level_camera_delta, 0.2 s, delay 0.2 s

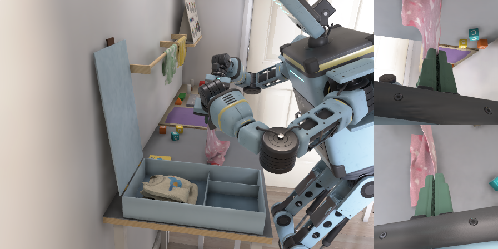R 136 455 1375, -16 74 -66, -99 -9 14, 2. L 100 460 1165, 3 74 67, -99 -9 15, 2. Base. Camera 648, 1 38 92, 100 -4 0

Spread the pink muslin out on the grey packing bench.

R477522503500501502498 L478523503500500501498 B500500500
